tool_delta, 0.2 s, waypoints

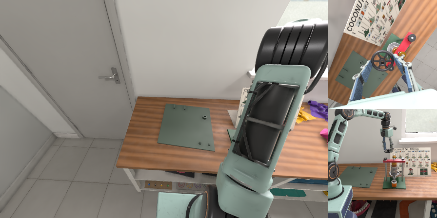R 497 427 502, 6 100 6, 66 0 -75, 75. Base. Camera 738, 0 71 70, 100 0 0

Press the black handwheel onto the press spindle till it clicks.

R502547482500500500491 B500500500
